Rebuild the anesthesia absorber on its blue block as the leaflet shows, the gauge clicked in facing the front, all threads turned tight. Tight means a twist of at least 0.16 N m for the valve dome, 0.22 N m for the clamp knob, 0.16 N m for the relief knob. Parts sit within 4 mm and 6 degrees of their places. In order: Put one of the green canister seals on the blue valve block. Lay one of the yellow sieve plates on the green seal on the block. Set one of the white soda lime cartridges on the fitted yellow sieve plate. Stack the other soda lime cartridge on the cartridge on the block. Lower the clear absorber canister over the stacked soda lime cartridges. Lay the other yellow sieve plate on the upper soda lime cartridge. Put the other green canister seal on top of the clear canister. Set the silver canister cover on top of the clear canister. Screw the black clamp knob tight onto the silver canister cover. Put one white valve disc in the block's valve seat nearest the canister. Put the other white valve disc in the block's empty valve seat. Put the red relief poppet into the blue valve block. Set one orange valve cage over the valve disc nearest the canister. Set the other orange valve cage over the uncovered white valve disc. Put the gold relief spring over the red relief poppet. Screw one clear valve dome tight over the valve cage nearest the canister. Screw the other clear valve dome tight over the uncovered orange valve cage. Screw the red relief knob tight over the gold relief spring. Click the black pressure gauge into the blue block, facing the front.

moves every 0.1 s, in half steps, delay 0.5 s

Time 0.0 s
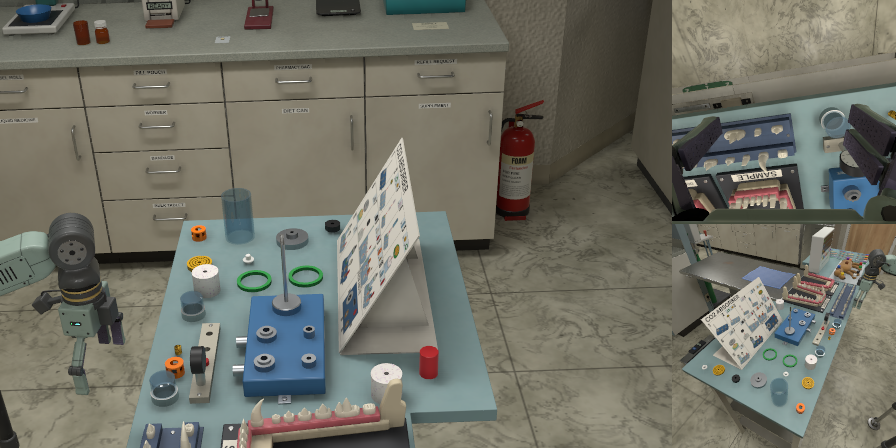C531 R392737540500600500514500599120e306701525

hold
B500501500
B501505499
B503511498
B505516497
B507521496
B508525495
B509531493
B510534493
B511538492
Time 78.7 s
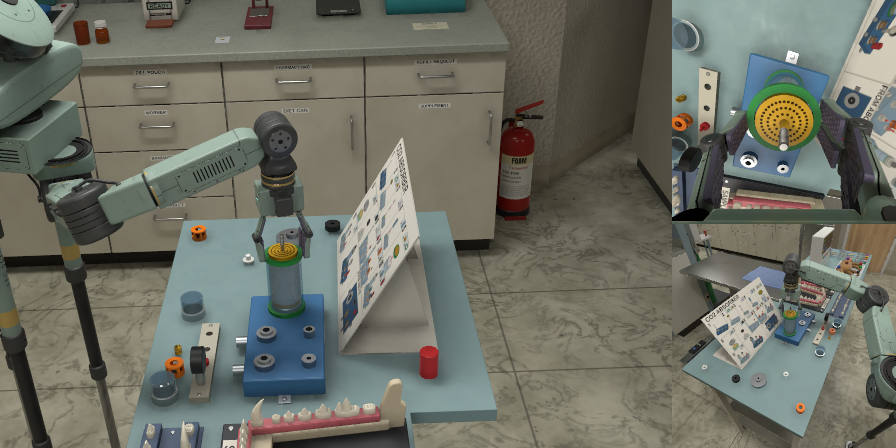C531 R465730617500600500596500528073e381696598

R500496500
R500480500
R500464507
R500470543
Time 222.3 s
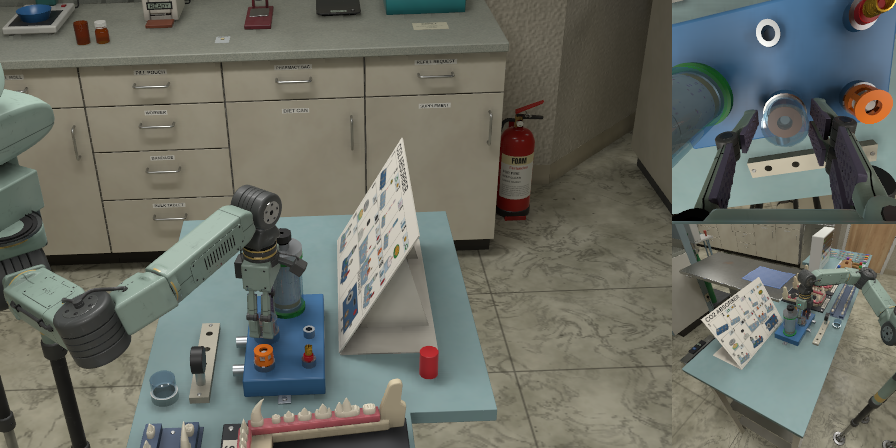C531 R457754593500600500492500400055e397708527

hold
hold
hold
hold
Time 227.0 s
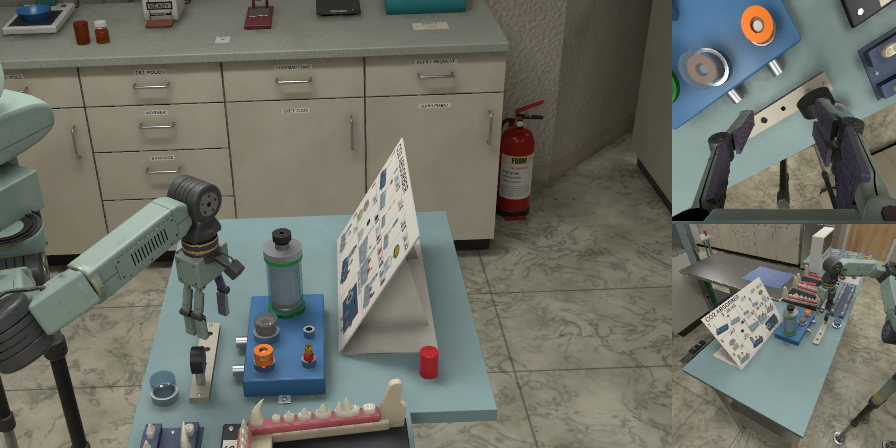C531 R432741577501600500452500412063e369700514

R476538485502460501500e462514497
R487532490502472501500e474500501
R495520496499484502500e490496500
Re500496500
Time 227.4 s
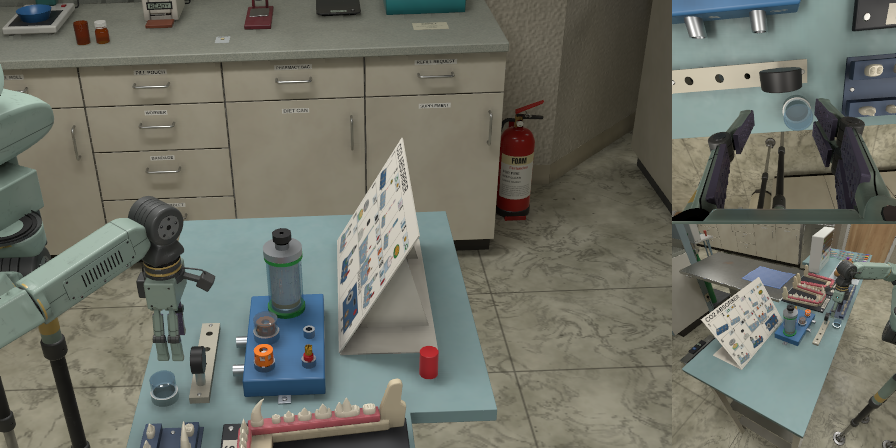C531 R417746567501600500500500400063e349703509

R500502500
hold
hold
R500508500
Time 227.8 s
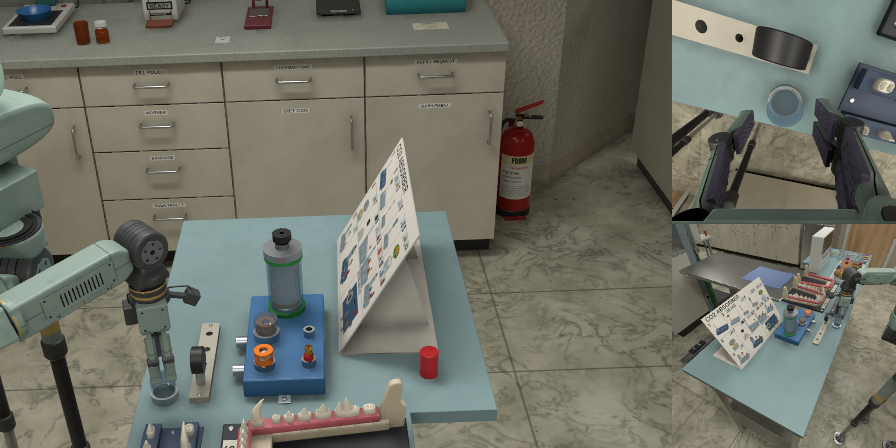C531 R411754563500600500530500405063e340706508

R500522500
R500532500
R500534500
R500528500
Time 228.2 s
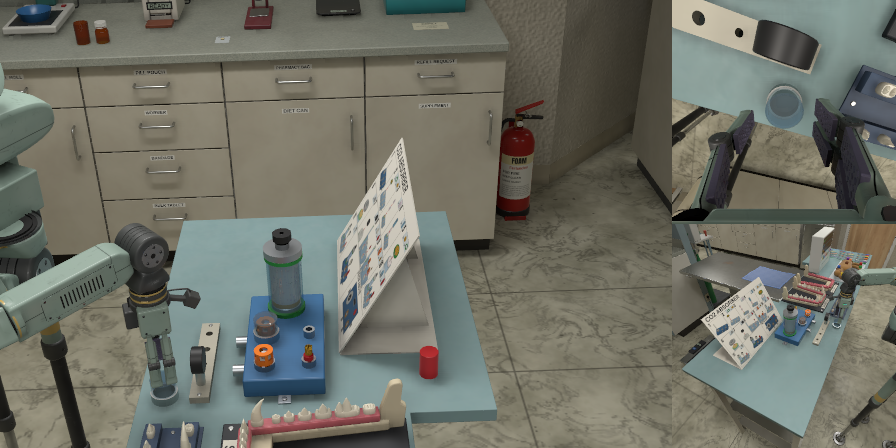C531 R411755563500600500532500405063e340706508

R500524500
R498518499
hold
R500500500
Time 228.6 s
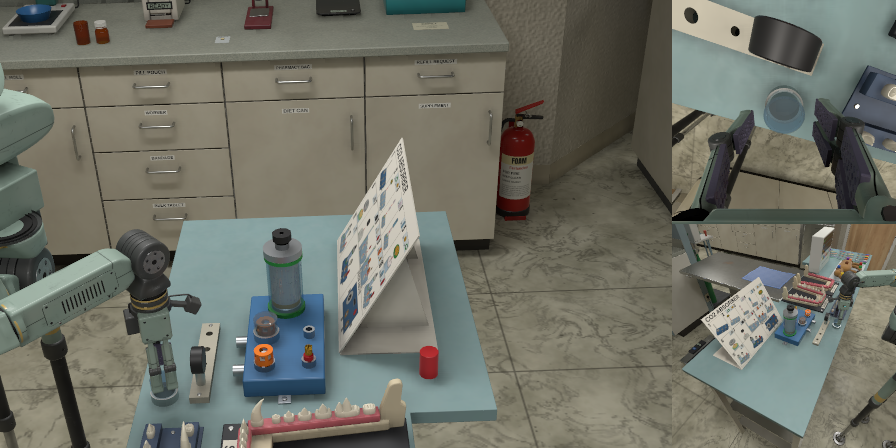C531 R411759563500600500532500405063e340707508

R502498501501500498478
hold
R500500500500500500500
hold
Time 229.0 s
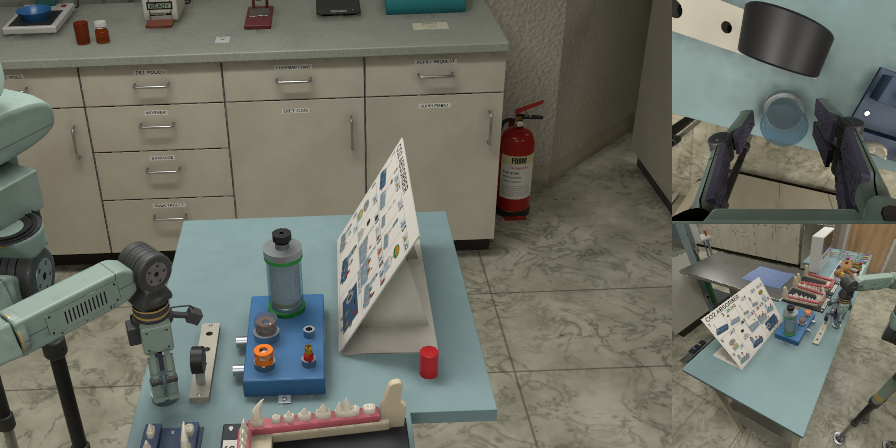C531 R411765563500600500532500405063e340710507

hold
hold
hold
R500500500500500500496
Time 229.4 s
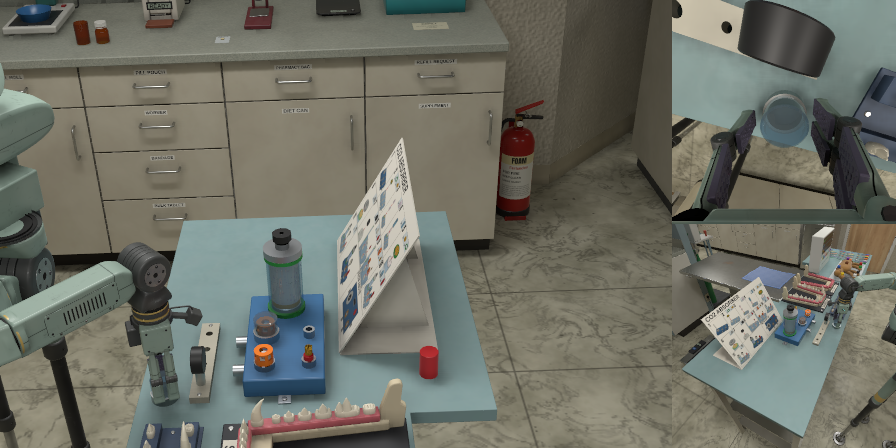C531 R411765563500600500532500405057e340710507

hold
hold
hold
hold
R500482500500492500500
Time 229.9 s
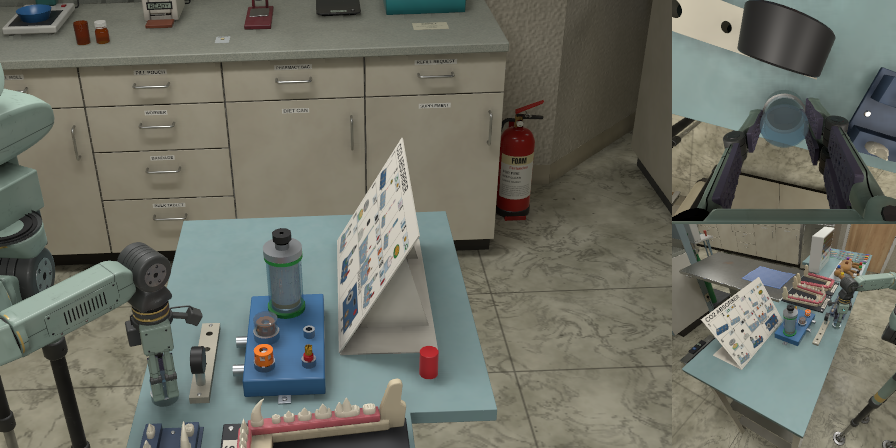C531 R411765563500600500532500405044e340710507

R500458500500482500500
R501432498500462500500
R504416498500444500500e506464509
R510412500500434500500e510452513
R520410500499430502500e526456512
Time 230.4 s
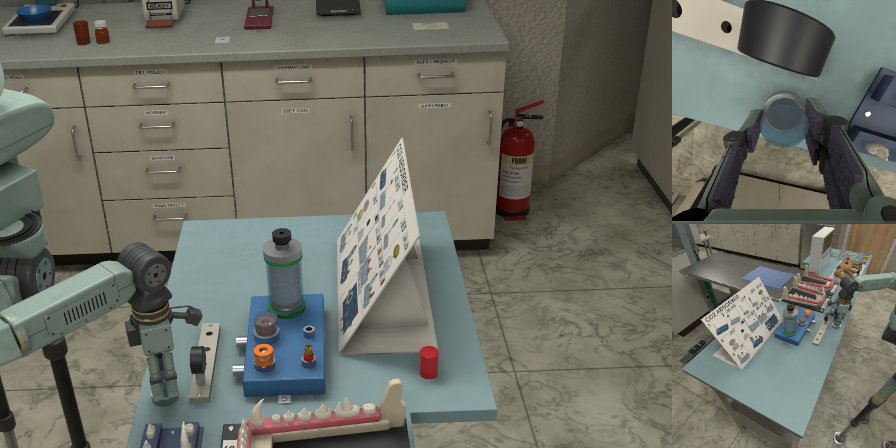C531 R411764563500600500532500405044e340710507

R547422501499430502500e549456515
R575434504502428501500e575462517
R590464510500428500500
R591492516498430499500
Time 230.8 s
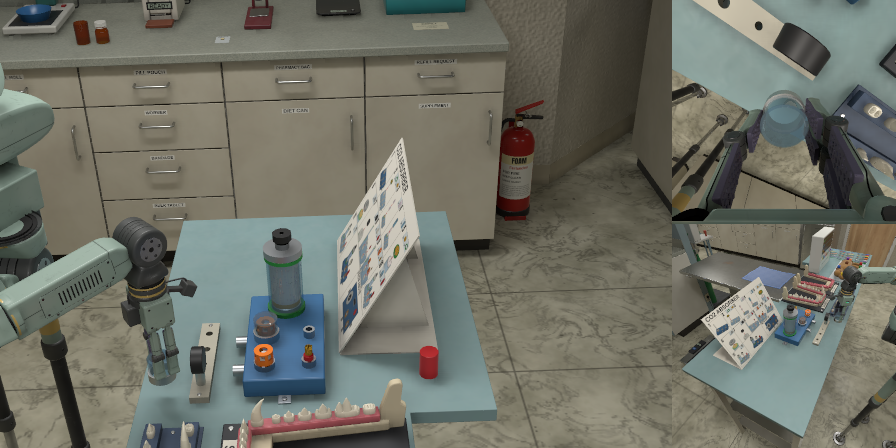C531 R412750563501600500560500420044e340706508

R591514519498430499500e590508518
R593520523501428498500e580500523
R584522521500428497500e573508523
R574522521500432497500e570520520
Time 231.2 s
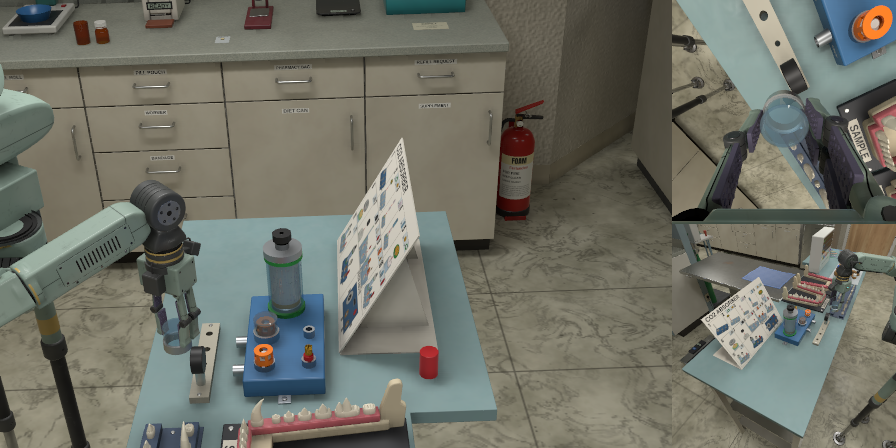C531 R423734563500600501591501459044e350696511

R562522517500444497500
R555522514500458497500
R540522510498476499500
R527520508500488500500
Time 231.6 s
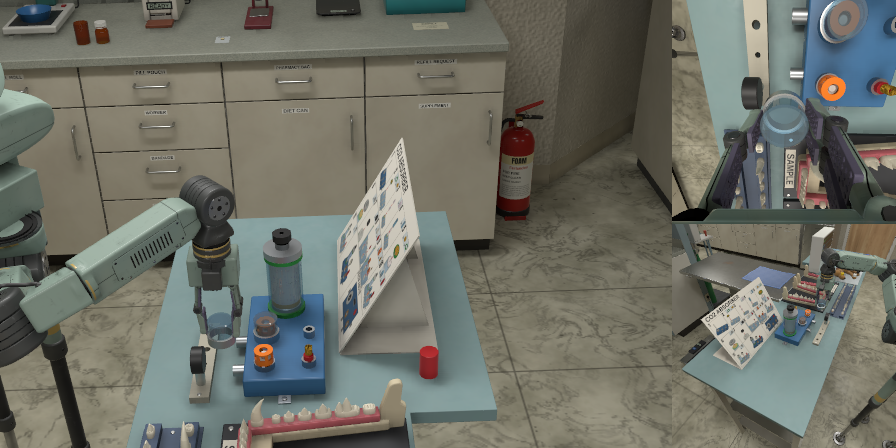C531 R442736568499600500600501510044e369697515

R515514504
hold
hold
hold
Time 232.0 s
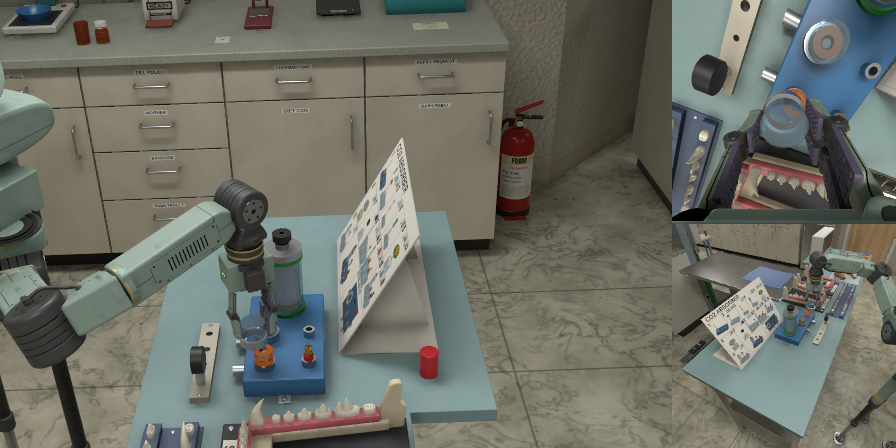C531 R454740571500600500589500545044e382701519

R500502500
R500506500
R500510500
R500512500
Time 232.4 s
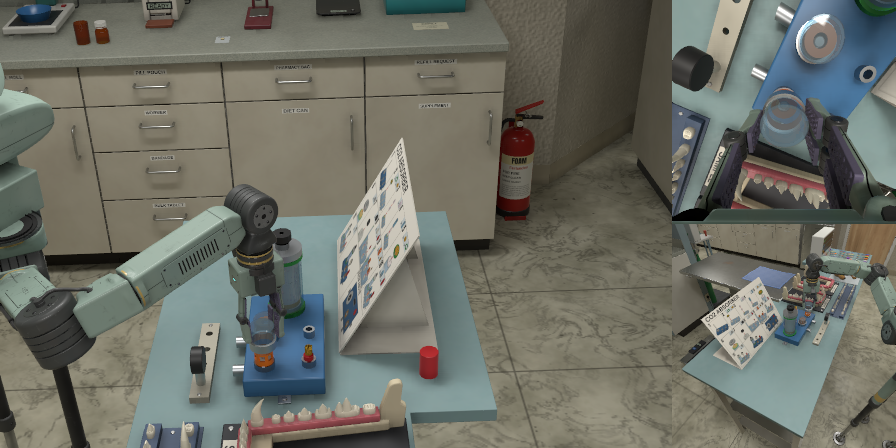C531 R457743572500600500588500548044e385703521

R500512500
R500510500
R500510500
R500510500
R500510500
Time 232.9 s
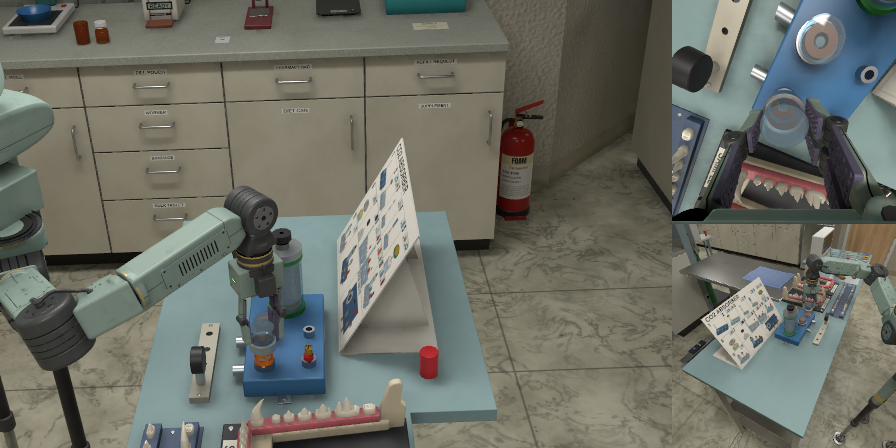C531 R457744572500600500588500548044e385703520

R498510499
R498510499
R500512500
R500512500
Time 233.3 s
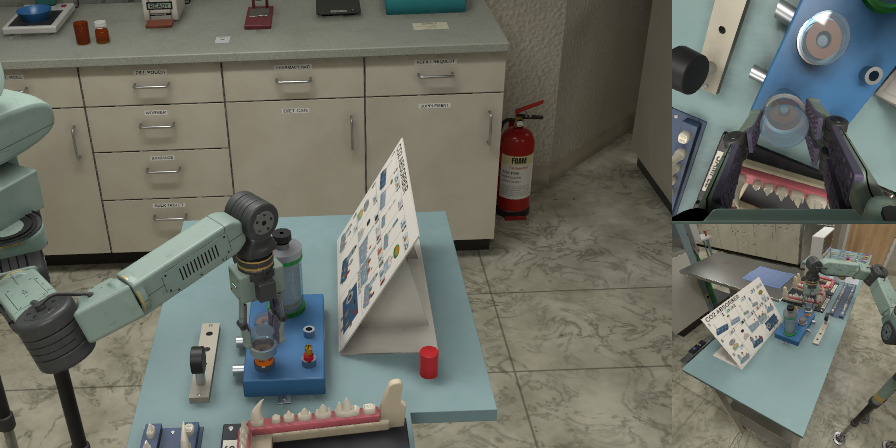C531 R457746572500600500588500548044e385705520

R500510500
R500510500
R500510500
R500510500
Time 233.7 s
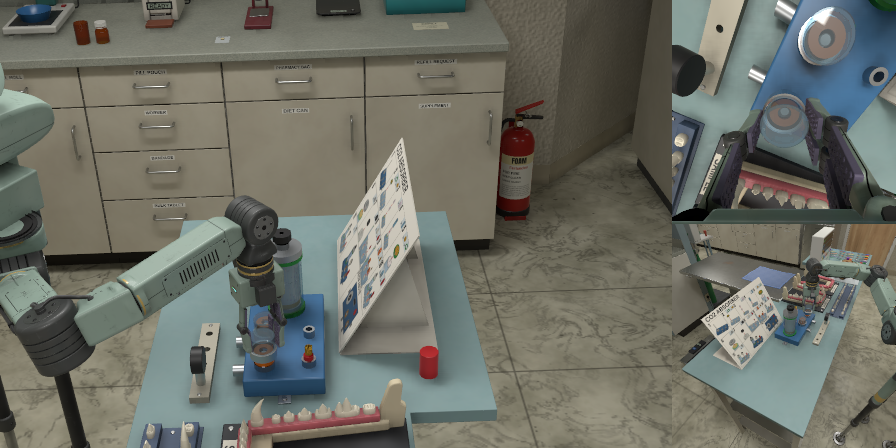C531 R457749572500600500588500548044e385706519

R500510500
R500508500
R500504500
hold
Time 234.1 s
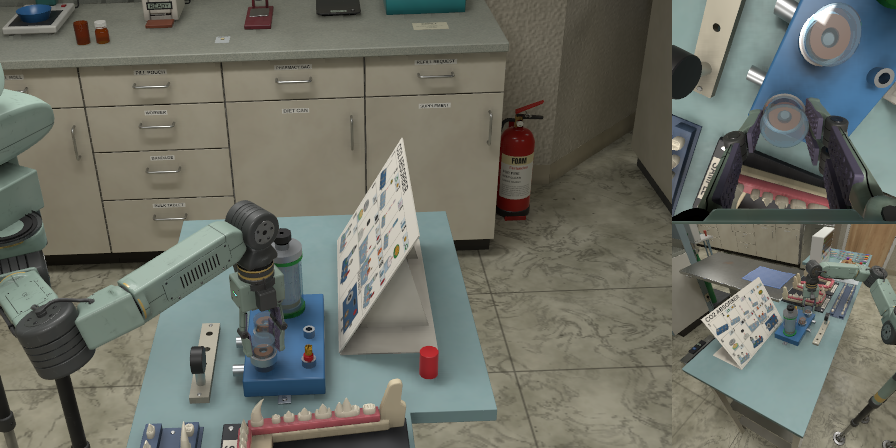C531 R457751572500600500588500548044e385707519

hold
R500502500500546500500
R500502500500592500500
R500502500500614500500
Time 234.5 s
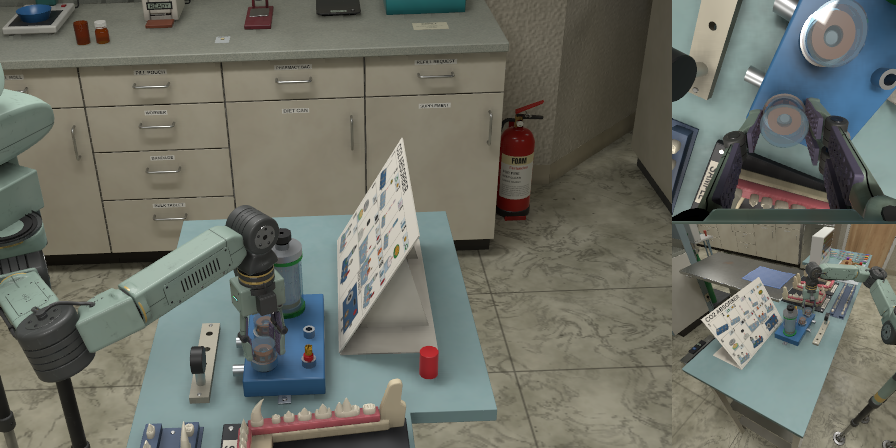C531 R457753572500600500588500548044e385708519

R500502500500612500500
R500502500500614500500
R500502500500616500500
R500502500500616500500
R500502500499618502500
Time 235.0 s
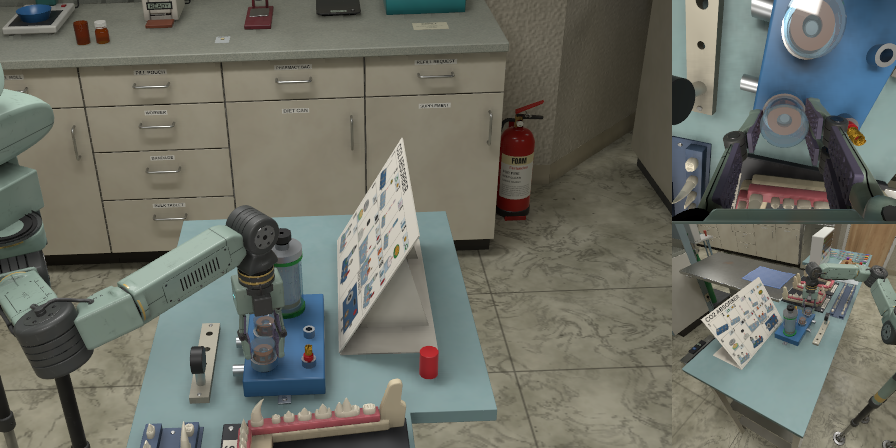C531 R457753572500600500599500517044e384706519

R500502500499616502500e500494503
R500502500500614500500e503504500
R500502500500616500500e500498500
R500502500500614500500e500502500
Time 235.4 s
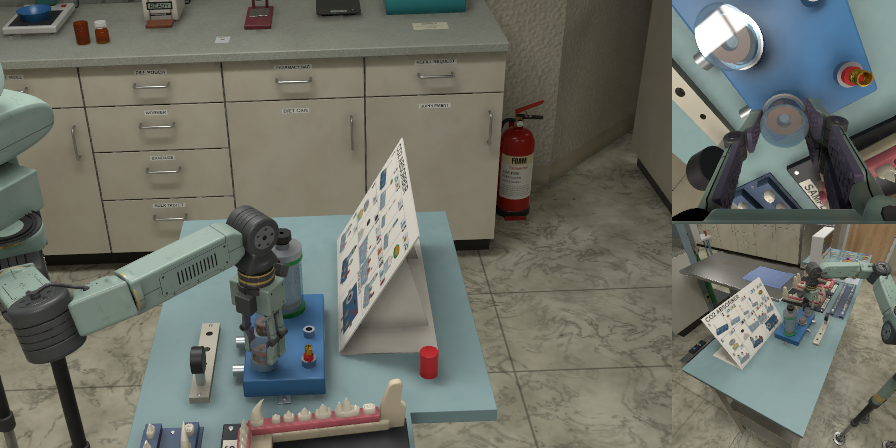C531 R457753572500600500580500440044e383700520

R500502500500614500500
R500502500500616500500e503506500
R500502500500616500500e504508498
R500502500500618500500e500500500
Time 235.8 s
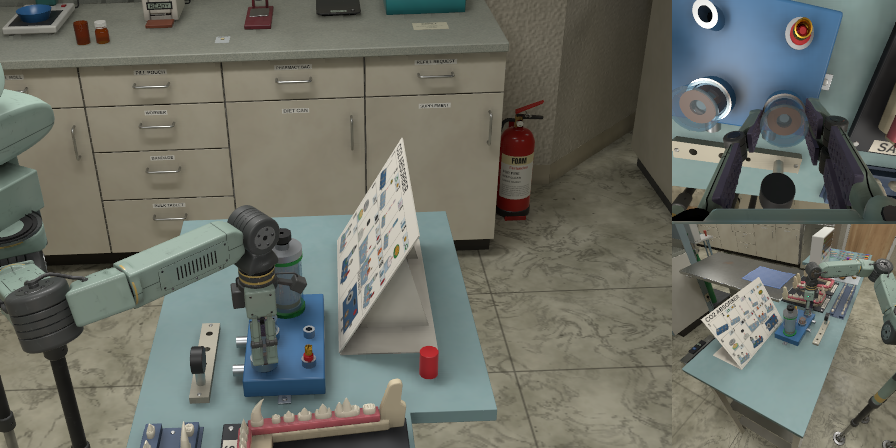C531 R457753572500600500509500400044e382696521

R500502500500614500500e500500500
R500502500500616500500e499496502
R500502500500614500500
R500502500500606500500
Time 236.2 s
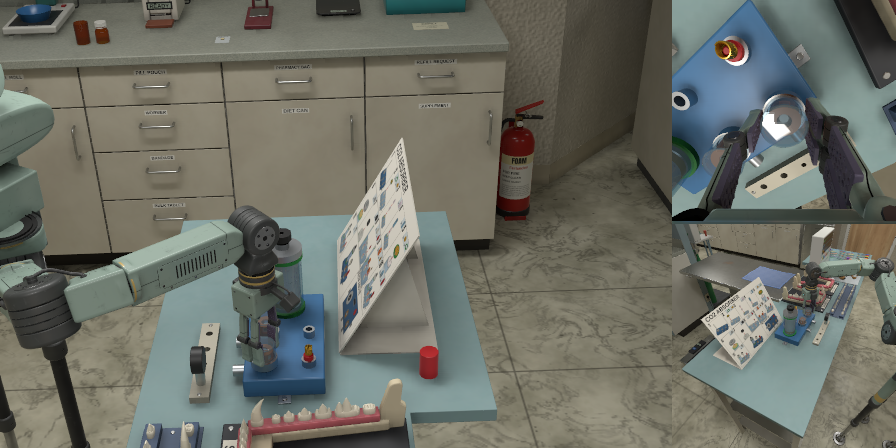C531 R457753572500600500433500425044e382696521

R500502500500570500500
hold
hold
R500502500500500500500
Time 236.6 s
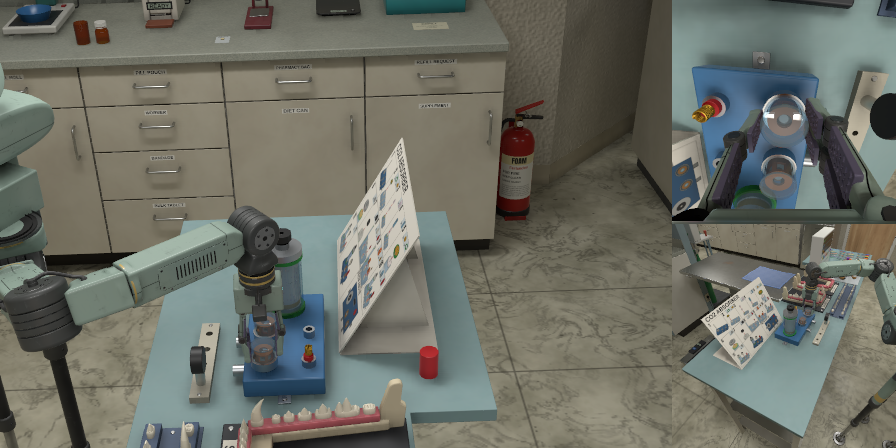C531 R457753572500600500400500500044e382696521

hold
R500502500500500500510
hold
hold
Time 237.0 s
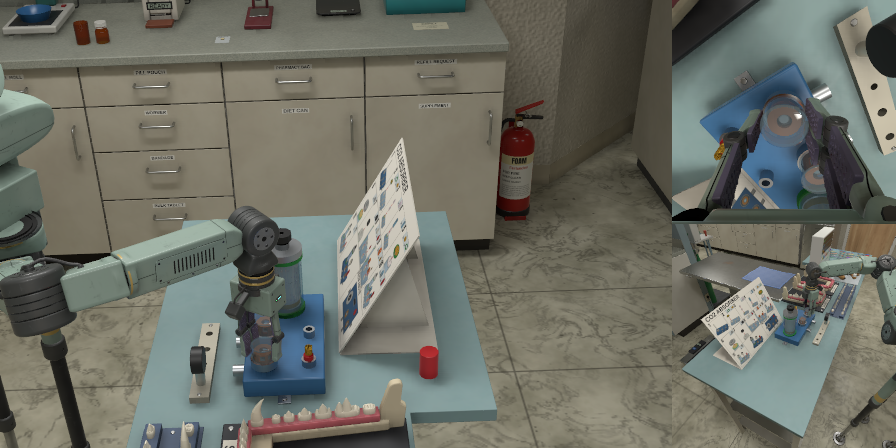C531 R457753572500600500413500549044e381691523

hold
R500498500500492500500
R500498500500452500500
R500498500500410500500
R500498500500388500500e511540488
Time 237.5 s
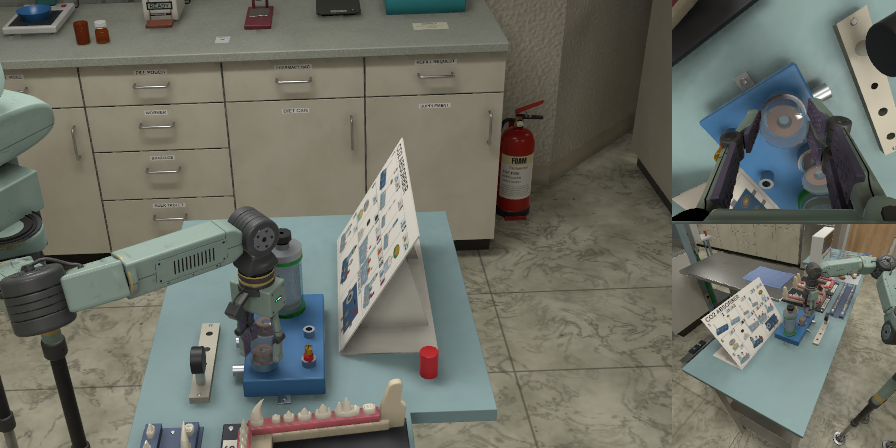C531 R457754572500600500413500550052e381691523

R500500500500386500500
R502500501500384500500
R500500500500384500500
R500500500500382500500
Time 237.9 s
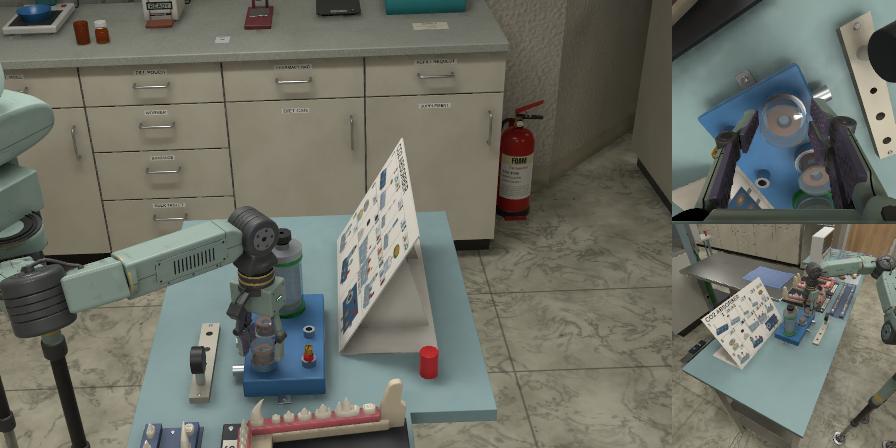C531 R457753572500600500408500538054e381692522

R499502502500384500500
R502500501500384500500
R500500500500382500500
R500500500500382500500e504512498
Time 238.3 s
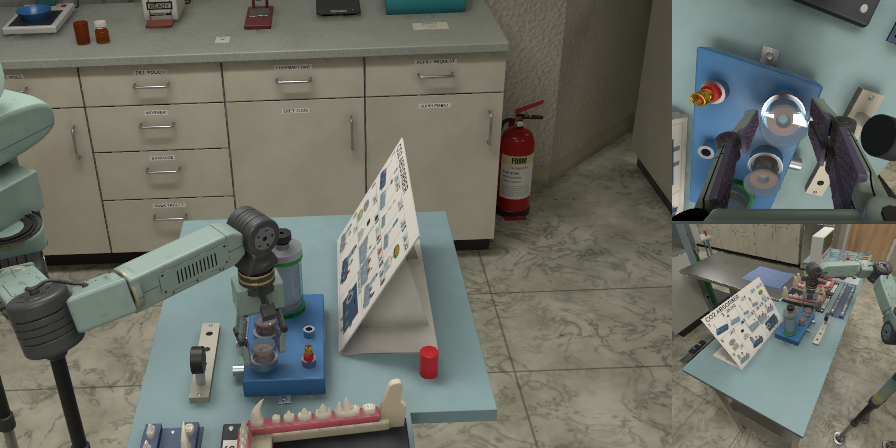C531 R457753572500600500409500459054e383700520

R500500500500386500500e500500500
R500500500500382500500
R500500500500382500500e500500500
R500500500500384500500e497490500
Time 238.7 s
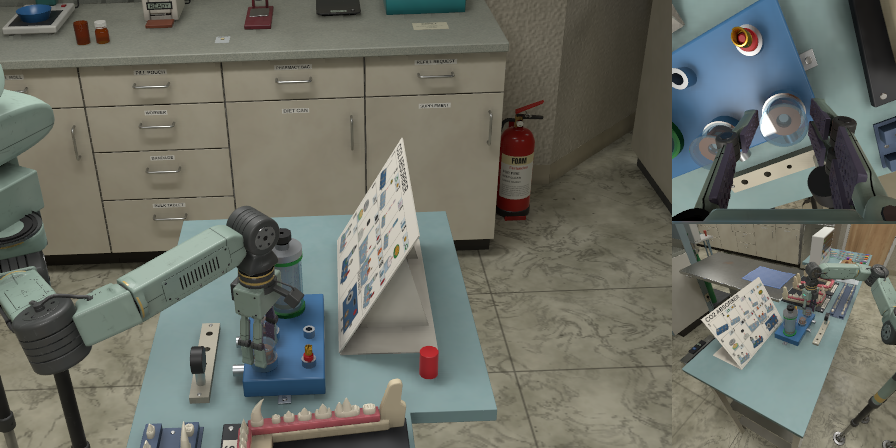C531 R457753572500600500469500405054e385705519

R498500499500386500500
R498500499500382500500e501510498
R500500500500384500500e497494500
R500500500500384500500
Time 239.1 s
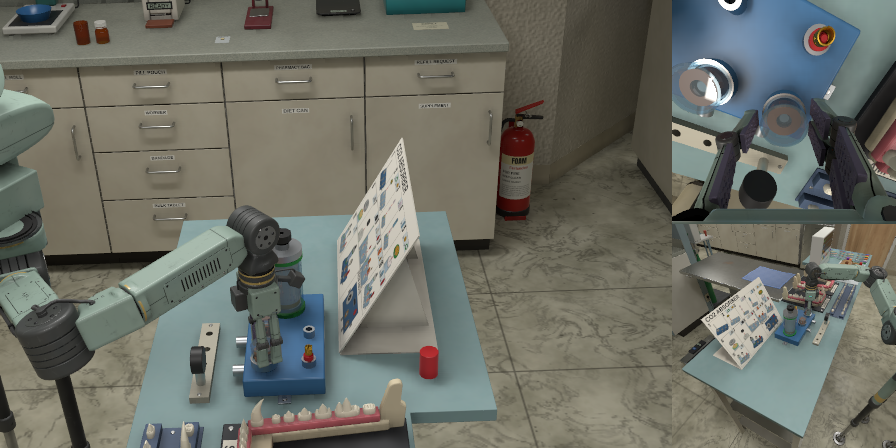C531 R457753572500600500550500414054e385708519

R500500500500386500500
R500502500500384500500e502498501
R500500500500382500500e499490502
R500498500500386500500
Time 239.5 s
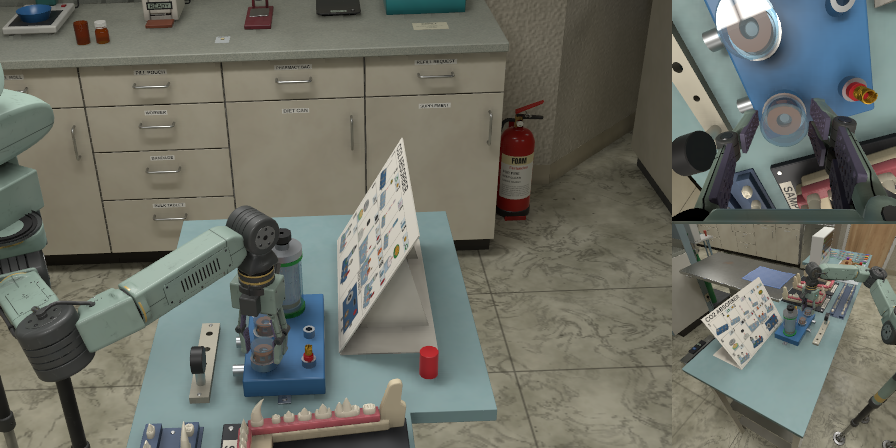C531 R457753572500600500598500480054e385708519

R500500500500394500487e500492503
R500502500500430500500e495478504
hold
hold
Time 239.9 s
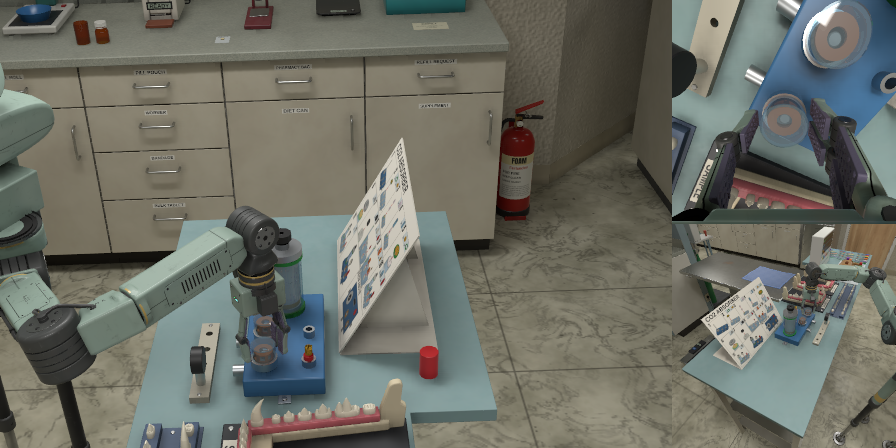C531 R457753572500600500580500560054e385708519

R500500500500508500500
R500500500500546500500
R500500500500588500500
R500500500500610500500
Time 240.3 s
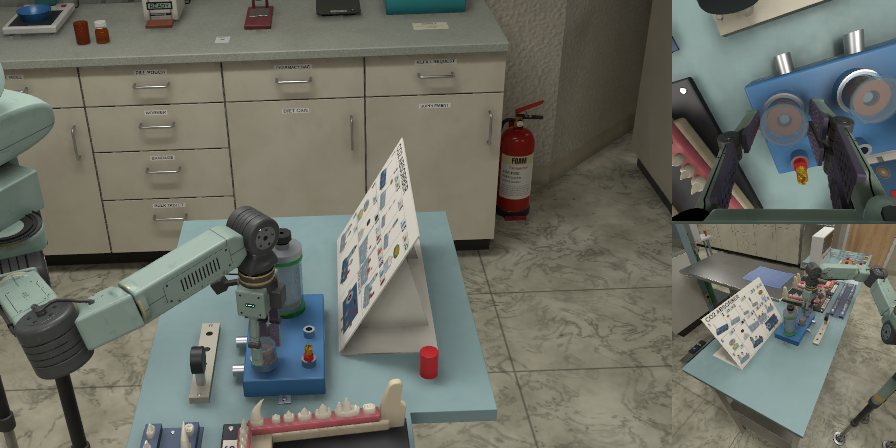C531 R457753572500600500523500597048e385706519

R500500500500618500500
R501500498500616500500
R501500498500618500500
R501500498500618500500e496488502
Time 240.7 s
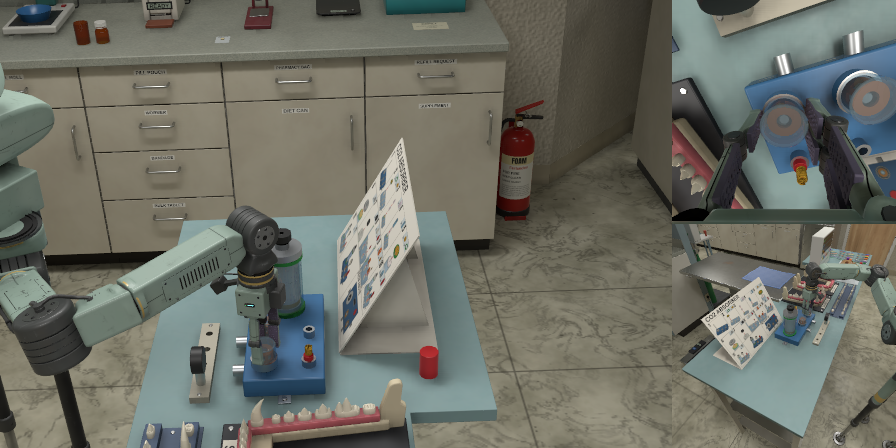C531 R457753572500600500533500594044e384705519

R500500500500616500500
R500500500500616500500e498500499
R500500500500616500500e501506498
R500500500500616500500
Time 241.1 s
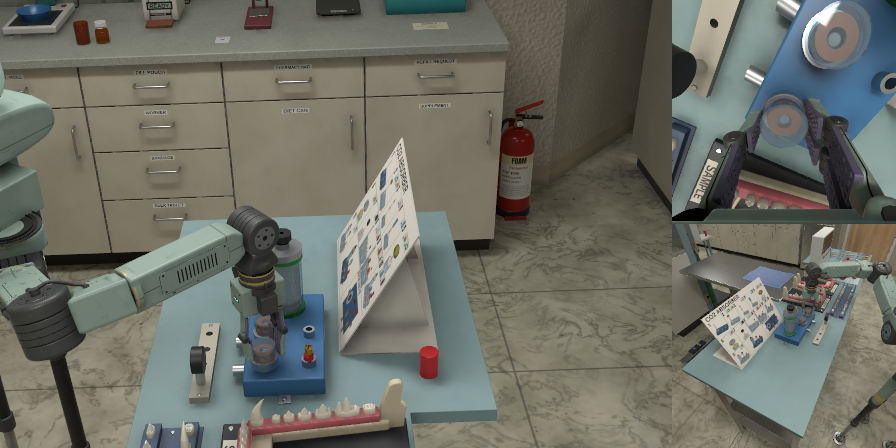C531 R457753572500600500591500541044e383698521

R498500499500618500500e500502500
R498500499500618500500e500500500
R500500500499618502500e501504498
R500500500500616500500e503502500
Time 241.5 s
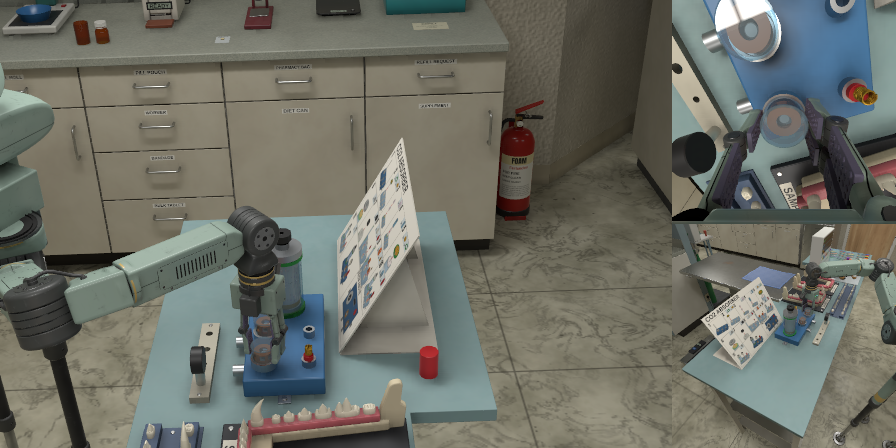C531 R457753572500600500592500460044e382696521

R500500500500618500500e500500500
R500500500500618500500e501506498
R500500500500618500500
R500500500500616500500e500500500
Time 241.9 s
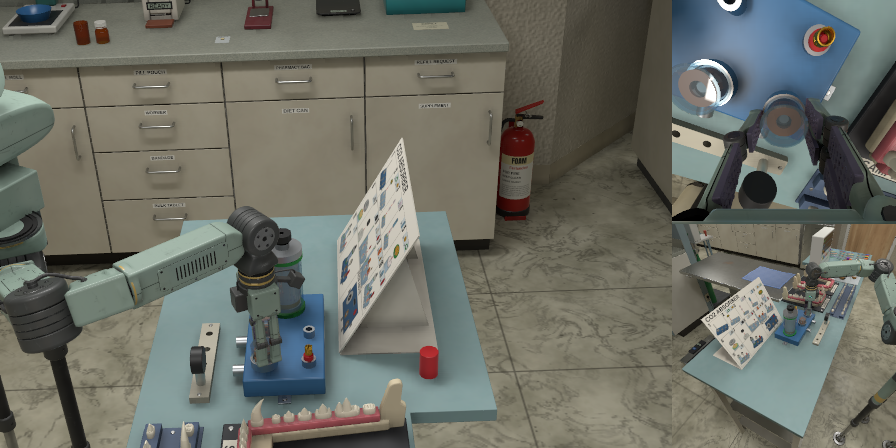C531 R457753572500600500531500405044e382696521

R500500500500616500500e500500500
R500500500500616500500e500500500
R500500500500616500500e501506498
R500500500500618500500
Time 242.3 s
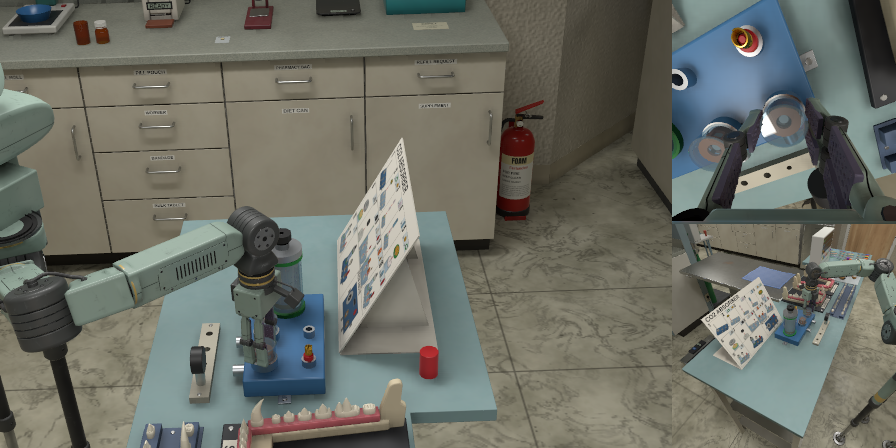C531 R457754572500600500451500413044e382697521

R500500500500610500500
R500500500500572500500
R500500500500528500500e500498500
hold
